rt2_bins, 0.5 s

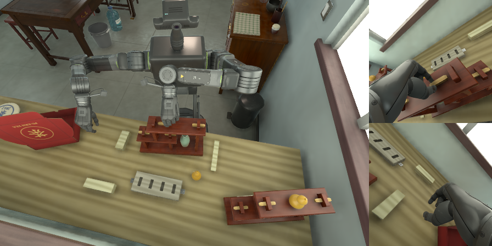R 380 -423 167, 0 0 -100, 100 -7 0, 13, tips 15 27 124, 15 66 125, 6 44 74, -10 40 66, -21 39 60. L 410 -48 252, 0 1 -100, -100 5 0, 0, tips 16 -37 124, 16 -59 125, 7 -45 63, -10 -42 56, -22 -42 51. Base. Camera 827 25 947, -51 0 -86, 2 100 -1

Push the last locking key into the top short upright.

0 128 128 128 128 128 128 221 128 128 128 128 128 128 128 128 128 128 128 128 128 128 128 128 122 128 128 128 128 255 128 128 128 128 128 128 128 128 128 128 128 128 128 128 128 128 128 128
